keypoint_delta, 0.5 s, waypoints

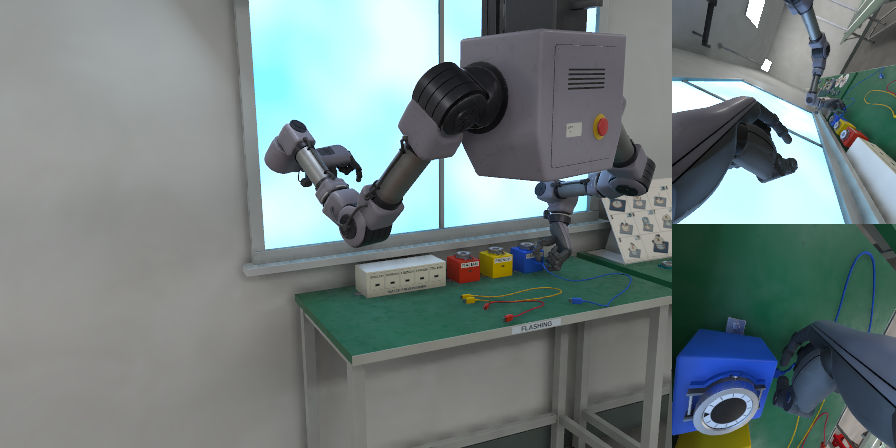R 605 522 1749, -77 61 -20, 64 70 -31, 5, tips 16 32 108, 22 61 110, 5 44 74, -11 40 66, -27 37 59. L 32 217 1576, 39 69 60, -83 55 -8, 11, tips 15 -28 125, 22 -65 126, 5 -43 74, -11 -40 66, -27 -37 60. Base. Camera 555, -1 21 98, 100 4 0

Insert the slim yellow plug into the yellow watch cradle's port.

R535460506502500495509505493t500501500i500500500m500500500r500500499l500500500 L500500500504497500496502500t501500499i500500500m500500500r500500499l500500500 B500500500
